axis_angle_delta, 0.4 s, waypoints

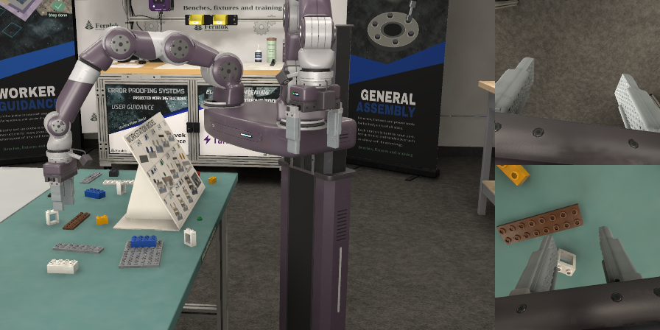R 532 -274 835, 0 1 -100, 72 69 1, 48. L 220 418 1089, 1 0 -100, -100 2 0, 94. Base. Camera 1032 1365 1360, -55 -80 -25, -83 56 0

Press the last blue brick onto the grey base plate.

right position: -5.6 -11.1 0.0; rotation: -0.11 -0.01 -0.99 8.8
left position: -0.1 0.0 0.0
base: 0.0 0.0 0.0
